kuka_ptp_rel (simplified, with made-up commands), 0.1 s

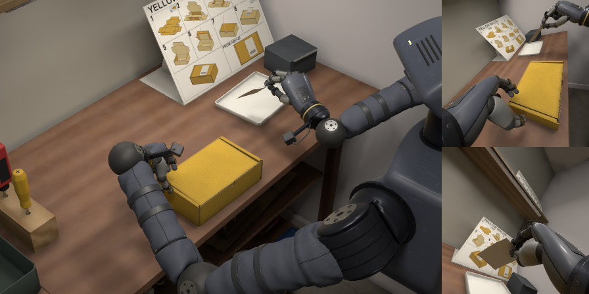R joints 56 53 -89 116 -44 -86 105, 599 -257 174, 87 -26 -42, 40 -12 91, 0, tips 16 43 123, 24 54 125, 8 52 124, -10 43 56, -22 42 51. L joints 46 22 -24 78 71 -81 -20, 609 116 107, -17 -30 -94, -65 75 -12, 51, tips 15 -14 125, 24 -80 125, 6 -79 125, -10 -40 66, -21 -39 59. Torso joints 666. Base. Camera -269 970 1227, 49 -58 -64, -76 -65 1

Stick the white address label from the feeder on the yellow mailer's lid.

R: PTP_REL {A1 -0.32, A2 -3.85, A3 -0.38, A4 -0.28, A5 -0.54, A6 -2.85, A7 -2.18}
L: PTP_REL {A1 1.30, A2 -0.47, A3 -0.91, A4 -1.50, A5 0.21, A6 -0.69, A7 -3.24}
L: GRIP(51.0)
SET_torso({t1 1.0})
